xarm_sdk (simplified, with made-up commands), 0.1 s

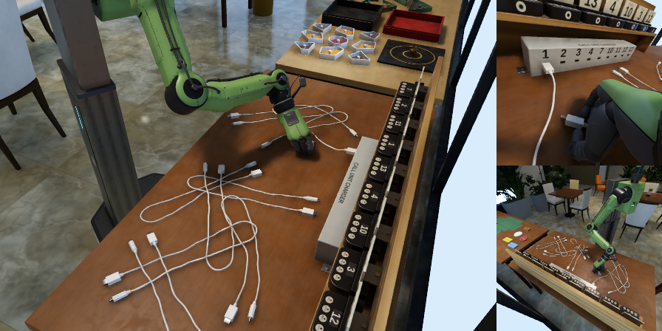R 373 -520 798, 32 -11 -94, -32 -95 0, 13, tips 17 27 106, 17 67 108, 6 44 74, -10 40 66. Base. Camera -290 -1210 1536, 41 63 -65, 84 -54 1
arm.set_servo_cartesian([373.5, -520.3, 798.3, 179.9, -19.8, -18.6])
arm.set_gripper_position(113)
arm.move_thumb(17.4, 27.4, 106.1)
arm.move_index(17.3, 66.7, 107.6)
arm.move_middle(6.2, 43.5, 74.0)
arm.move_ring(-10.0, 40.4, 66.1)
base.move(0.0, 0.0, 0.0)

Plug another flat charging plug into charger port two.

arm.set_servo_cartesian([373.4, -520.5, 798.7, 180.0, -19.8, -18.7])
arm.set_gripper_position(73)
arm.move_thumb(17.4, 32.4, 106.1)
arm.move_index(17.3, 61.7, 107.6)
arm.move_middle(5.4, 43.6, 74.2)
arm.move_ring(-10.0, 40.4, 66.5)
base.move(-0.1, 0.0, 0.0)
